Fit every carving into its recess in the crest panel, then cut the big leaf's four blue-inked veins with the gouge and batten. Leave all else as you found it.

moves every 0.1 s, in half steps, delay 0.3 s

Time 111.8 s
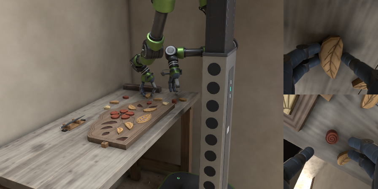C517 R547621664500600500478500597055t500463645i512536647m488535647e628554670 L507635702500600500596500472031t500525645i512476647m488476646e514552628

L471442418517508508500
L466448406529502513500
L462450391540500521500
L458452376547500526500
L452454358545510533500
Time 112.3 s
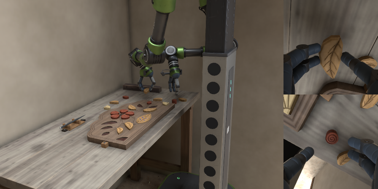C517 R547621664500600500478500597055t500463645i512536647m488535647e628554670 L504625695499600504595503469031t500524645i512476646m488476646e516558617

L445458343540518539500
L440466334527532545500
L437474332514542550500
L437482332500552554500
L437490332486558555500
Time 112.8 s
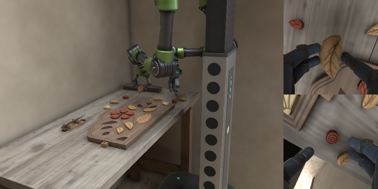C517 R547621664500600500478500597055t500463645i512536647m488535647e628554670 L494615668481592535590531468031t500524645i512476646m488476646e531568576

L437498332472564553500
L434504334458566548500
L434510334446566536500
L432518335437562521500
L432526337433552502500
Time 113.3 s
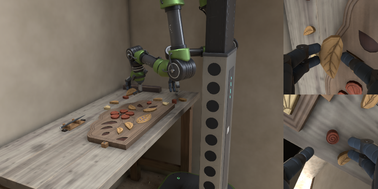C517 R548621664500600500478500597055t500463645i512536647m488535647e628554670 L480611636465583543556556439031t500524645i512476646m488476646e549563558

L432534337433540484500
L430542339440526465500
L431548345447514452500
L437548362461506451500
L449542383474502459500
